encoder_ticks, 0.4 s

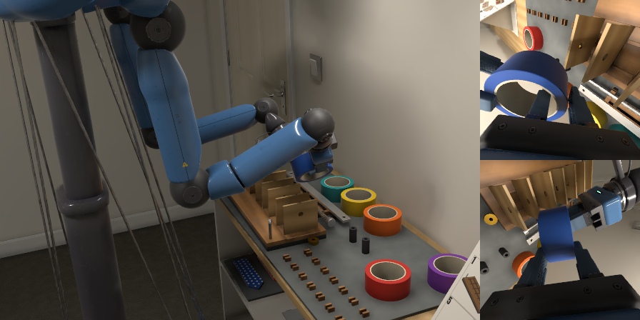R joints 11 -1 118 47 -98 14, 477 -126 245, 32 67 -67, 3 70 72, 48. L joints -20 2 103 35 -72 24, 483 -62 178, 27 -69 -67, 2 71 -71, 32. Torso joints 830. Base. Camera -152 -1403 814, 29 88 -37, 94 -33 -7
2168,2039,3392,2579,935,2206,48,1820,2065,3224,2450,1225,2325,32,830,0,0,2048

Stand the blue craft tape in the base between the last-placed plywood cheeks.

2162,2031,3425,2532,920,2197,38,1875,2062,3313,2450,1119,2331,32,830,0,0,2048
